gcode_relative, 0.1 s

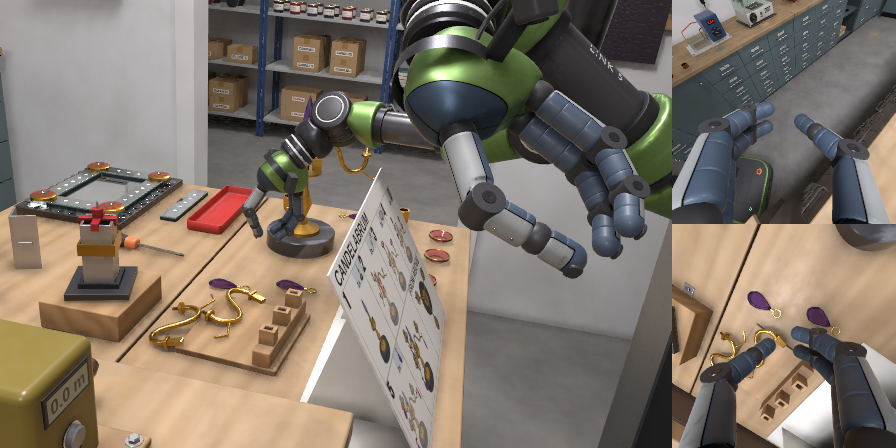R 398 -554 133, 13 -16 -98, -99 3 -14, 18, tips 0 -18 145, 12 16 146, -12 17 147. L 514 189 468, -20 82 -54, 97 10 -21, 22, tips 0 20 146, 12 -19 147, -12 -19 147. Base. Camera 797 408 602, -45 -80 -39, -89 45 9

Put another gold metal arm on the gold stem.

T1 G91 G1 X19.9 Y8.6 Z-12.0 A2.3 B2.3 C3.3 S18.1
T2 G91 G1 X0.0 Y0.0 Z0.0 A0.0 B0.0 C0.0 S22.2
